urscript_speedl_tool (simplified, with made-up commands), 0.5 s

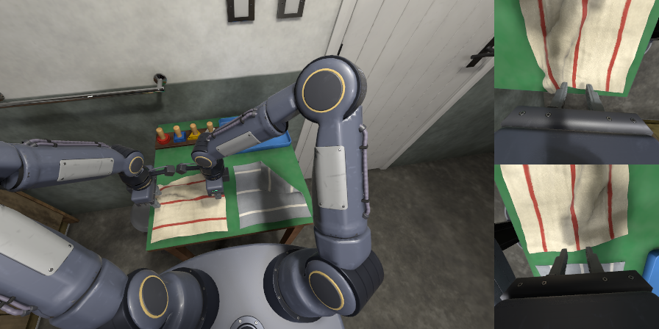R -100 637 318, 0 100 -1, -15 1 99, 35. L -300 639 287, 0 100 0, 16 0 -99, 35. Base. Camera 699, 0 83 55, 100 0 0

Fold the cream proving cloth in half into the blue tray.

right: speedl(in_tool([0.012, -0.001, 0.084, -0.01, -0.02, 0.00]), a=5)
right: rq_move(173)
left: speedl(in_tool([-0.003, 0.001, 0.082, 0.00, 0.00, 0.00]), a=5)
left: rq_move(173)
set_base([0.000, 0.000, 0.000])
